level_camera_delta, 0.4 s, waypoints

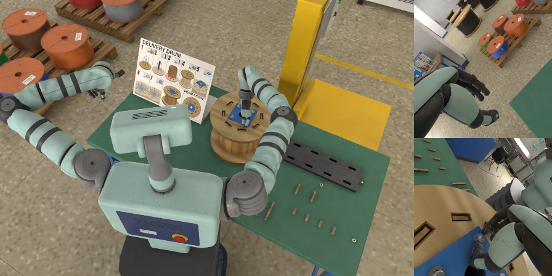R 149 1096 845, 0 100 0, -15 0 -99, 10, tips 14 23 91, 14 55 92, 6 37 58. L -435 941 861, 0 100 0, 83 0 -56, 27, tips 13 -20 104, 18 -59 105, 3 -59 105. Base. Camera 1289, -1 82 57, 100 1 0

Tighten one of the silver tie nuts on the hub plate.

R500500500500495499492t501505500i501494500m500500504 L501500500499500499501t500499500m500501500 B500500501
